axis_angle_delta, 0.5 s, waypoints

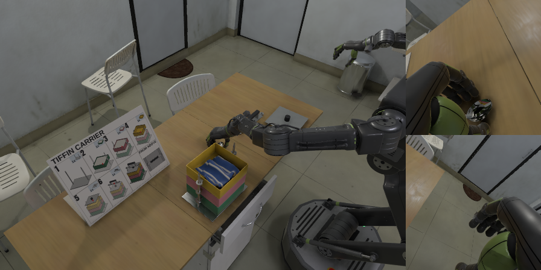R 421 -372 267, 22 -1 -98, 98 0 22, 55, tips 15 12 124, 21 81 126, 4 82 125, -13 82 121, -28 84 110. L 611 318 15, 0 -1 -100, -97 -25 0, 41, tips 15 -18 125, 20 -74 125, 4 -75 125, -13 -76 122, -28 -78 109. Base. Camera -43 1105 1058, 50 -52 -69, -71 -71 1

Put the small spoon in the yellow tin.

right position: 0.1 0.1 0.0; rotation: -0.17 0.98 0.06 0.1; gripper: 5.5; thumb: 0.0 0.0 0.0; index: 0.0 0.0 0.0; middle: 0.0 -0.1 0.0; ring: 0.0 0.0 0.0; little: 0.0 0.0 0.0
left position: -0.2 0.0 -0.2; rotation: 0.16 0.97 -0.19 0.5; gripper: 3.4; thumb: 0.1 -0.5 0.0; index: 0.1 0.3 0.0; middle: -0.1 0.4 0.0; ring: 0.0 0.5 0.0; little: 0.0 0.5 0.0
base: 0.0 0.0 0.0
